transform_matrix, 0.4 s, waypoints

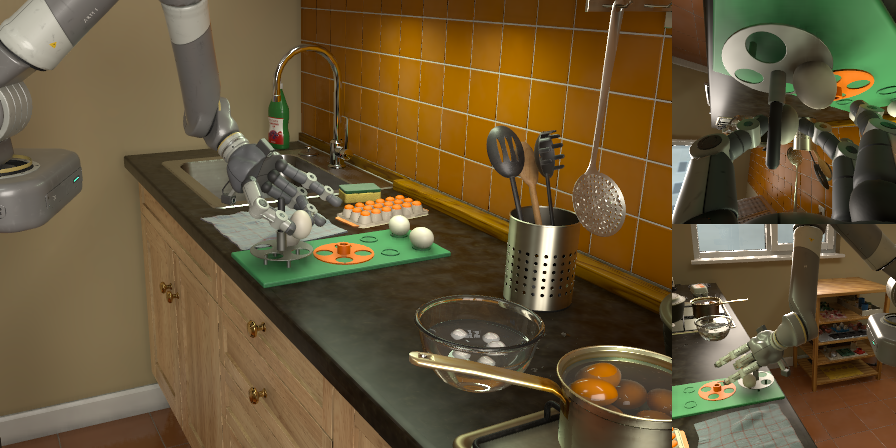R 564 100 96, 64 -46 -62, 58 81 -1, 37, tips 0 -32 176, 30 95 176, 0 28 178, -30 94 177. Base. Camera 584 -1237 514, 4 95 -30, 100 -4 1
matrix: -0.507 0.581 0.637 0.564 0.355 0.814 -0.460 0.100 -0.785 -0.007 -0.619 0.096; gripper: 0.037; thumb: 0.000 -0.032 0.176; index: 0.030 0.095 0.176; middle: 0.000 0.028 0.178; ring: -0.030 0.094 0.177
base: 0.000 0.000 0.000

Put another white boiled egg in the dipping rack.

matrix: -0.506 0.582 0.637 0.563 0.356 0.813 -0.460 0.101 -0.785 -0.006 -0.619 0.085; gripper: 0.022; thumb: 0.000 -0.024 0.174; middle: 0.000 0.017 0.175
